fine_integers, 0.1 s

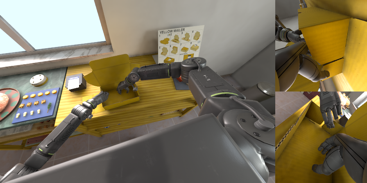R 493 -25 39, -1 -2 -100, 24 97 -2, 37, tips 11 14 104, 19 65 106, 4 63 105, -10 64 102, -23 66 92. L 509 122 57, 86 0 -51, 0 100 -1, 25, tips 12 -19 104, 19 -56 106, 6 -56 105, -9 -35 50, -18 -33 45. Base. Head -17 58. Camera 120 -19 631, 50 -15 -85, -29 -96 0
49255,-2491,3891,-3773,-31056,267,3709,1138,1418,10399,1866,6473,10582,364,6301,10526,-1041,6394,10210,-2289,6580,9183,50942,12236,5696,-129,21022,-131,2471,1193,-1888,10450,1944,-5629,10560,586,-5609,10477,-852,-3506,4997,-1816,-3336,4512,0,0,0,-2956,10129

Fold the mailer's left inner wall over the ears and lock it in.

49110,-2484,847,-3795,-31110,247,3661,1203,1462,10401,1778,6374,10578,371,6336,10532,-1033,6425,10196,-2293,6593,9158,50384,13080,9314,-119,21001,-122,2655,1244,-1987,10450,1943,-5799,10562,583,-5873,10504,-851,-3546,5307,-1742,-3205,4768,-13,-3,5,-2982,10109
